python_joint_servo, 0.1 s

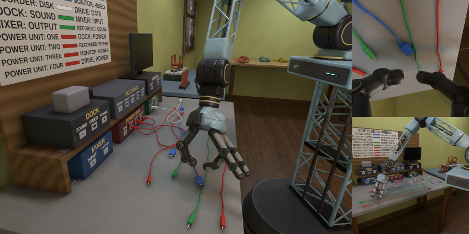R joints -1 56 29 104 -38 8 -88, 706 360 64, 18 38 -91, -77 63 11, 20, tips 0 -23 158, 30 125 157, 0 21 160, -30 123 158. Torso joints 583. Camera 847 884 421, -12 -93 -35, -99 12 2
arm.servo_j([-0.024, 0.982, 0.501, 1.815, -0.657, 0.135, -1.541])
arm.gripper.move(0.020)
arm.move_thumb(0.000, -0.023, 0.158)
arm.move_index(0.030, 0.125, 0.157)
arm.move_middle(0.000, 0.021, 0.160)
arm.move_ring(-0.030, 0.123, 0.158)
torso.move(0.583)

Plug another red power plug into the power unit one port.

arm.servo_j([-0.055, 1.020, 0.570, 1.759, -0.688, 0.209, -1.590])
arm.move_middle(0.000, 0.020, 0.160)
arm.move_ring(-0.030, 0.126, 0.157)
